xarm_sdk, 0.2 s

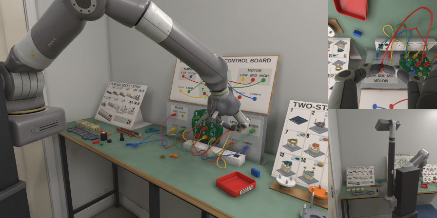R 423 -638 163, 53 -18 -83, 35 94 2, 4, tips 0 -16 159, 30 126 155, 0 11 160, -30 127 155. Base. Camera -404 -715 416, 90 39 -22, 39 -92 -1
arm.set_servo_cartesian([423.1, -637.8, 162.5, 178.5, 33.8, 158.6])
arm.set_gripper_position(23)
arm.move_thumb(0.0, -16.1, 158.7)
arm.move_index(30.3, 126.3, 155.3)
arm.move_middle(0.0, 11.4, 160.5)
arm.move_ring(-30.3, 126.7, 155.1)
base.move(0.0, 0.0, 0.0)

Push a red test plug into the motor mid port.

arm.set_servo_cartesian([454.8, -650.1, 146.3, 178.9, 33.2, 162.1])
arm.set_gripper_position(0)
arm.move_thumb(0.0, -9.0, 153.8)
arm.move_index(30.3, 125.9, 156.0)
arm.move_middle(0.0, 0.5, 153.6)
base.move(0.1, 0.0, 0.0)
